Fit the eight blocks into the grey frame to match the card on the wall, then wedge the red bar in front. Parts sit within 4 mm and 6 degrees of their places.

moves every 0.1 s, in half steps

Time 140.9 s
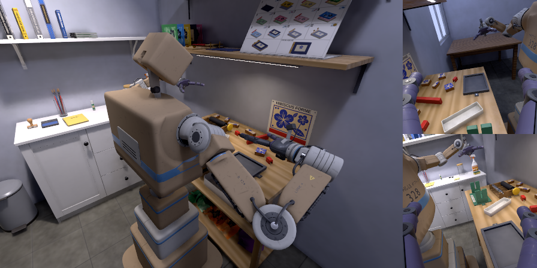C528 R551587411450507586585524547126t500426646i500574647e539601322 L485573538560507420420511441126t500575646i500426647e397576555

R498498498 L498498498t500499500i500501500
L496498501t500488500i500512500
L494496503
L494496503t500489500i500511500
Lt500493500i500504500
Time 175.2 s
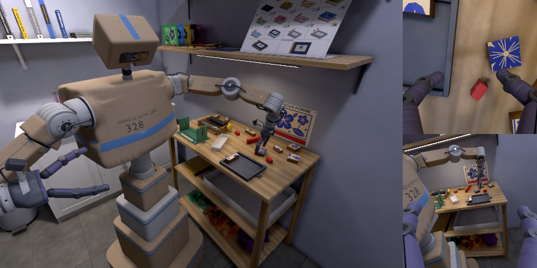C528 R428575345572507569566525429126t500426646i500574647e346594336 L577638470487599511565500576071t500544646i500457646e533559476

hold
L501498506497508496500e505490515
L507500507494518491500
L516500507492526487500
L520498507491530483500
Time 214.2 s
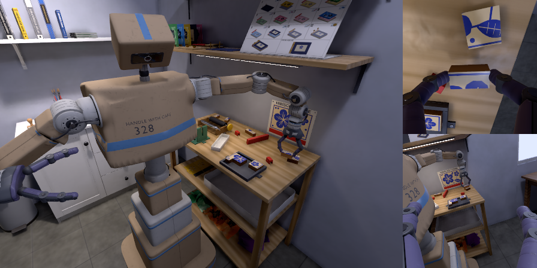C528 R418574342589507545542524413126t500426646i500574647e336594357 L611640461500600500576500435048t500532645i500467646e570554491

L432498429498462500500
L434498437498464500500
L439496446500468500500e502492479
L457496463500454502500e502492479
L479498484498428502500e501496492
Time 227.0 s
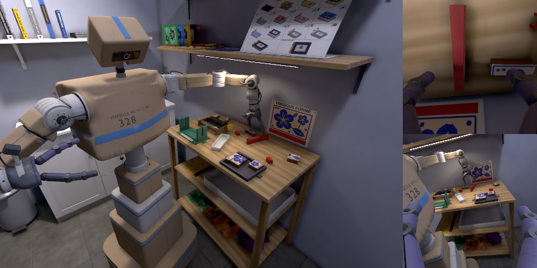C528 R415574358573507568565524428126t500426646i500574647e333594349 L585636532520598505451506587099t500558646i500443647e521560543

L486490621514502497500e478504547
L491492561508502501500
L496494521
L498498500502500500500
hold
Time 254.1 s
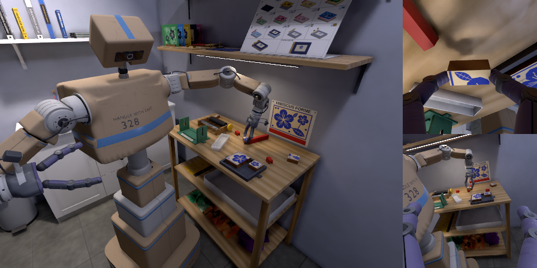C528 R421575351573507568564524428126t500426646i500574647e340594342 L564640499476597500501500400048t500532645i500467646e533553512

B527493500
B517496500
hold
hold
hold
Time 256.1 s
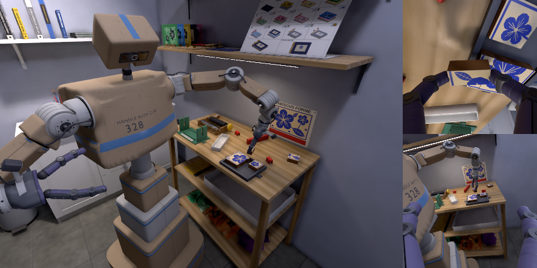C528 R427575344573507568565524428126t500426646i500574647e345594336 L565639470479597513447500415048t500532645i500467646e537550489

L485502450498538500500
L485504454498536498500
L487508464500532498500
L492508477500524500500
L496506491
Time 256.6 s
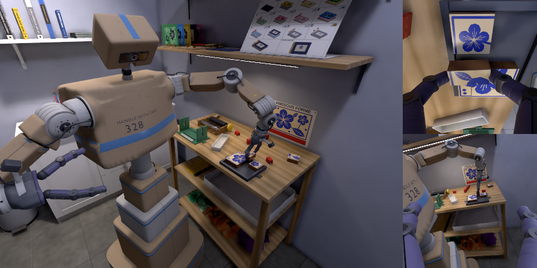C528 R427575344573507568565524428126t500426646i500574647e345594336 L562641459485597519424500435048t500532645i500467646e535550479

L498502498498504500500
hold
hold
hold
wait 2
L499496504
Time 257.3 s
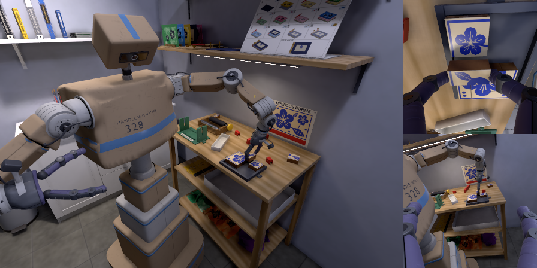C528 R427575344573507568565525428126t500426646i500574647e345594336 L562642458485597518422500437048t500532645i500467646e535550478

hold
L499498504
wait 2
L496500503
L492502501
L490504502
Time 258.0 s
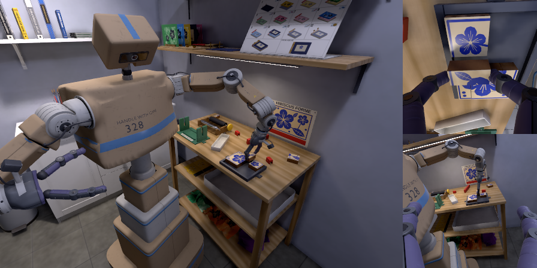C528 R427575344573507568565525428126t500426646i500574647e345594336 L561642458485597518423500437048t500532645i500467646e535550479

L494506503502502500500
L496510503
L498510502500500500500
L499508504
L499504504
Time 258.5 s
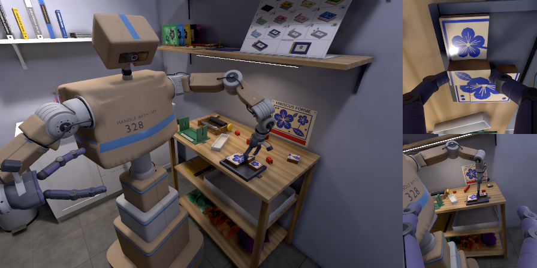C528 R427575344573507568565525428126t500426646i500574647e345594336 L561645458485597519422500437048t500532645i500467646e535552478

hold
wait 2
L498500502
L497506505
L497508505
L499510504
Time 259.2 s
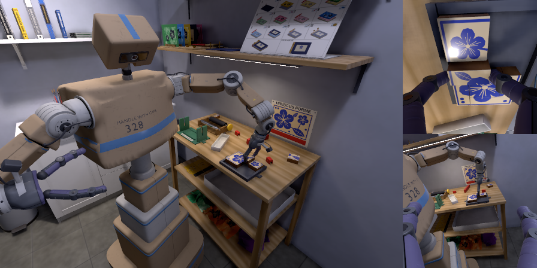C528 R427575344573507568565525428126t500426646i500574647e345594336 L561646458485597519422500437048t500532645i500467646e535553478

L500508502
L501508504
L501508506
L501510506
L499510504
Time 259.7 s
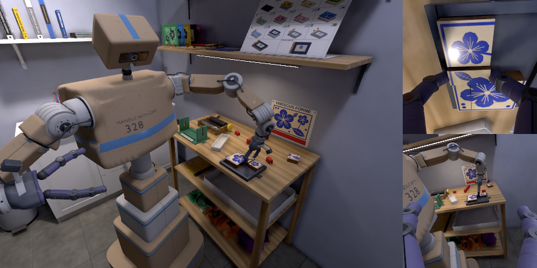C528 R427575344573507568565524428126t500426646i500574647e345594336 L561649459485597519422500437048t500532645i500467646e535555477

L498506502
L498504502
hold
L498498502
hold
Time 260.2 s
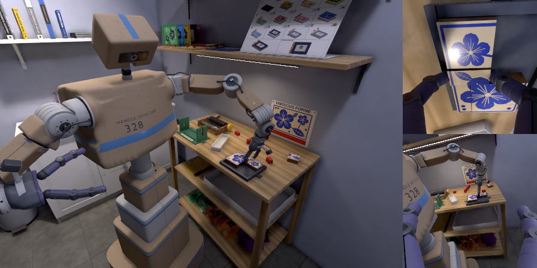C528 R427575344573507568565524428126t500426646i500574647e345594336 L561650459485597519422501437048t500532645i500467646e535556477

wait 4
Lt500474492i500540484
L499496504t500491498i500515497
Lt500501500i500499500
L498492502t500503500i500497500
L498480502t500504500i500495500
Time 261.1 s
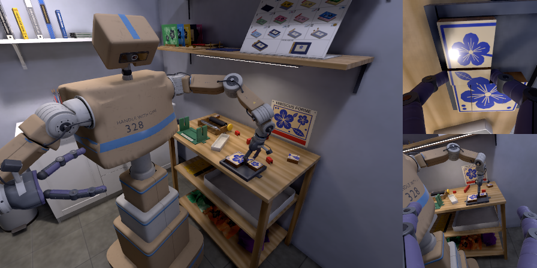C528 R427575344573507568565525428126t500426646i500574647e345594336 L561649459485597519422500437053t500534646i500465646e535555477

L498466502t500507500i500493500
L497462505i500495500
L497468505i500497500
L498480502
hold
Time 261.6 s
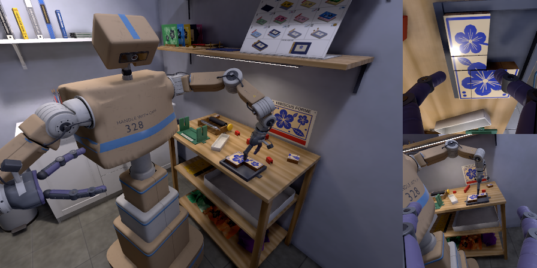C528 R427575344573507568565524428126t500426646i500574647e345594336 L561642459485597519422500437065t500541646i500459646e535550479

hold
hold
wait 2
L499498504500498500500
L501498508500492498500
L507500517497482496500
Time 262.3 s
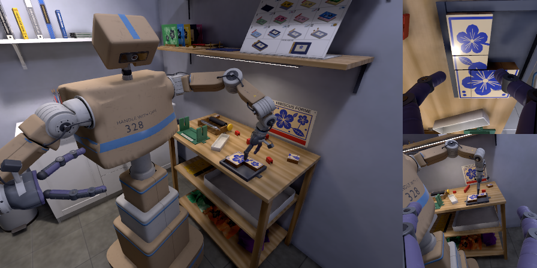C528 R427575344573507568565525428126t500426646i500574647e345594336 L562642459485597518425501434065t500541646i500459646e535550479

L513500526497466496500
L519502537497452494500
L523502547495438493500
L529500560495424493500
L534500573495412493500
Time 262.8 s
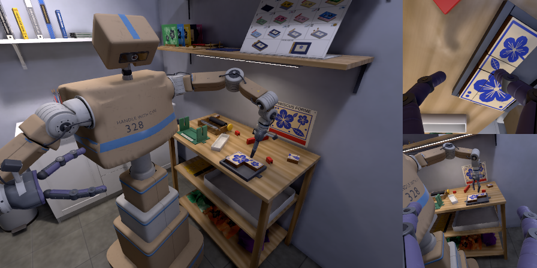C528 R427575344573507568565524428126t500426646i500574647e345594336 L567643468484598507462501407065t500541646i500459646e538552493

L536500585495400493500
L536500597497390494500
L537498615495378495500
L533494626495372497500
L526492644494364499500
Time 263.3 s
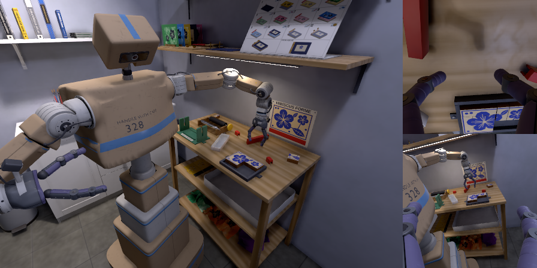C528 R427575344573507568565524428126t500426646i500574647e345594336 L579643499492599487571496430065t500541646i500459646e536556521

L518492655494360499500
L506488668492356501500
L492486676490354502500
L477484683488354502500
L461480688486354501500
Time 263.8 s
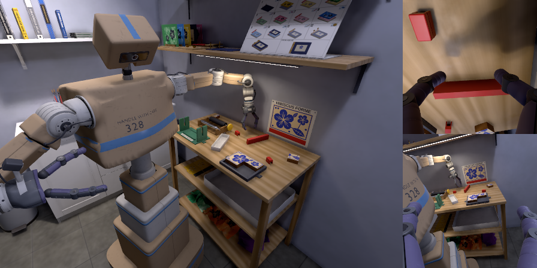C528 R427574344573507568565524428126t500426646i500574647e345594336 L578640545515597482584497553065t500541646i500459646e519560551

L447476685486358499500
L431474677486366499500
L417474670485372497500
L411474655485380495500
L406472639484390493500
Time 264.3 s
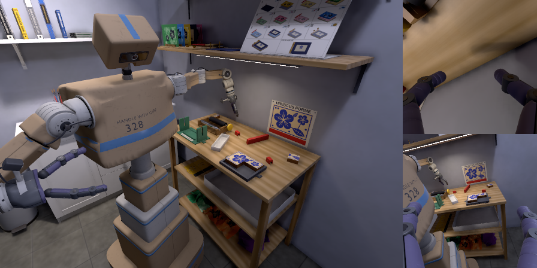C528 R427574344573507568565524428126t500426646i500574647e346594336 L559633590532595496484510598065t500541646i500459646e492561569

L406474621486404492500e416496528
L413476599491418494500
L423478579493432493500
L438482558493448493500
L453486541495462495500
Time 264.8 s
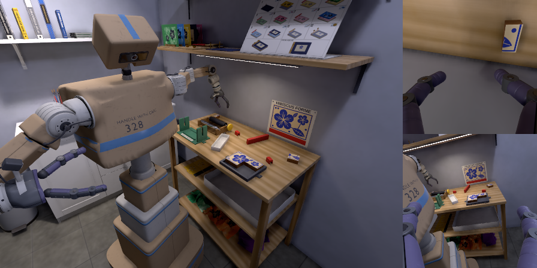C528 R427574344573507568565524428126t500426646i500574647e346594335 L541629612536593509432520571065t500541646i500459646e474561574

L474490523498478498500
L491496508
hold
L500498498
hold
L498496500
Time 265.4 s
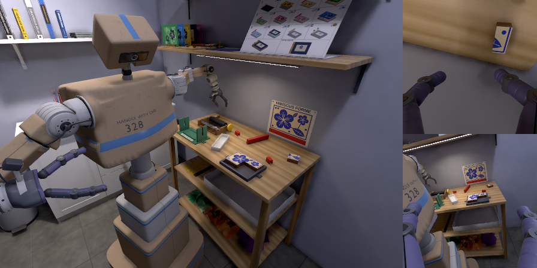C528 R427574344573507568565524428126t500426646i500574647e346594335 L537628615536593511426521563065t500541646i500459646e472561574

L493496505505502503500
L481494516510504510500e498474500
L464490527515506518500e504462499
L457486532517508523500e506458497
L463486529514508520500e508466497
